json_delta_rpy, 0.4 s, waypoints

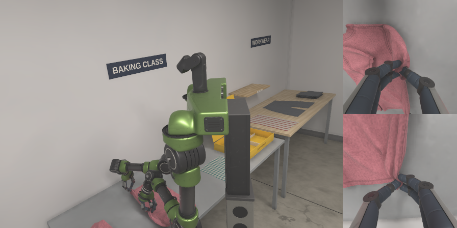R 602 -283 59, 5 -3 -100, 55 84 0, 0, tips 0 -6 146, 12 4 148, -12 5 147. L 378 -68 89, -3 -17 -98, 84 53 -12, 0, tips 0 3 146, 12 -5 147, -12 -4 147. Base. Camera -67 953 1040, 23 -92 -32, -97 -21 -10

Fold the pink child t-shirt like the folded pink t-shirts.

{"right": {"position": {"x": -14.2, "y": -19.6, "z": 1.8}, "rotation": {"roll": -0.4, "pitch": -0.1, "yaw": 0.0}, "thumb": {"thumb_x": 0.0, "thumb_y": 25.5, "thumb_z": -14.4}, "index": {"index_x": 0.0, "index_y": -21.0, "index_z": -10.8}, "middle": {"middle_x": 0.0, "middle_y": -18.6, "middle_z": -10.0}}, "left": {"position": {"x": -19.4, "y": -30.0, "z": 18.3}, "rotation": {"roll": -6.6, "pitch": 1.7, "yaw": -0.4}, "thumb": {"thumb_x": 0.0, "thumb_y": -24.2, "thumb_z": -15.1}, "index": {"index_x": 0.0, "index_y": 17.4, "index_z": -8.8}, "middle": {"middle_x": 0.0, "middle_y": 19.1, "middle_z": -9.5}}, "base": {"forward": -0.2, "left": -0.2, "turn_left": 0.0}}
